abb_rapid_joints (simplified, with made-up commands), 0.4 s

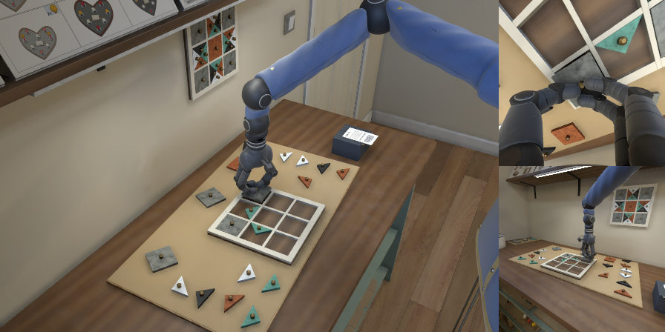R joints 101 47 -122 97 -66 1 96, 784 -390 48, 3 -5 -100, 73 68 -2, 0, tips 0 -14 159, 15 13 161, -15 3 157. Torso joints 776. Base. Camera 444 764 1004, 24 -77 -58, -96 -29 -1
MoveAbsJ [100.6,46.7,-122.2,96.8,-66.2,0.7,95.9], v10, fine, tool0;
g_MoveTo 0.0;
Set_thumb [0.0,-13.8,158.9];
Set_index [15.2,12.8,160.9];
Set_middle [-15.2,2.9,157.0];
Set_torso [776.1];
Set_base [0.0,0.0,0.0];

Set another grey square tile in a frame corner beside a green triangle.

MoveAbsJ [100.4,46.7,-122.2,96.6,-66.0,0.7,95.7], v10, fine, tool0;
Set_thumb [0.0,-5.8,153.8];
Set_index [15.2,1.9,155.7];
Set_middle [-15.2,3.1,157.0];
Set_base [-0.1,-0.1,0.0];
